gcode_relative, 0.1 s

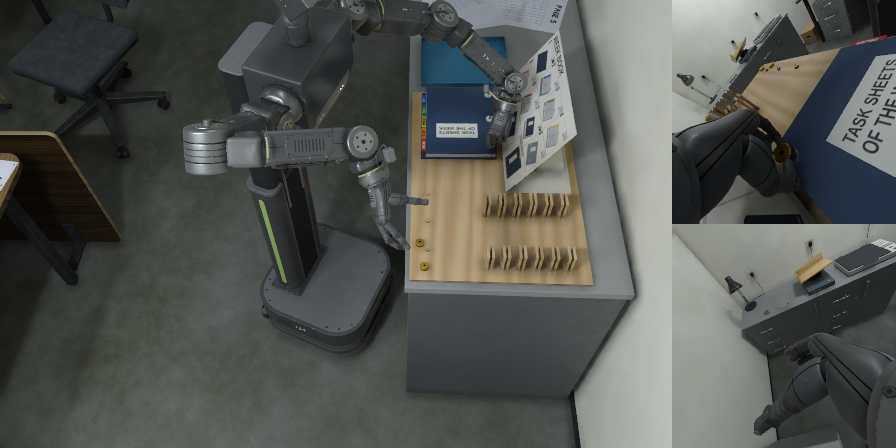R 496 -343 516, 83 20 -53, -4 -91 -41, 81, tips 13 -10 103, 18 89 104, 3 90 105, -11 90 102, -24 88 86. L 488 331 49, 0 -2 -100, 1 100 -2, 11, tips 14 -22 91, 14 -55 92, 5 -38 52, -9 -36 47, -18 -35 43. Base. Camera 765 -1049 1624, -31 48 -82, 89 44 -8

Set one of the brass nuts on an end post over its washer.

T2 G91 G1 X-0.6 Y0.3 Z0.0 A0.3 B-0.5 C10.5 S11.3
T2 M100 (thumb) 0.0 3.0 1.0
T2 M100 (index) 0.0 -3.0 1.0
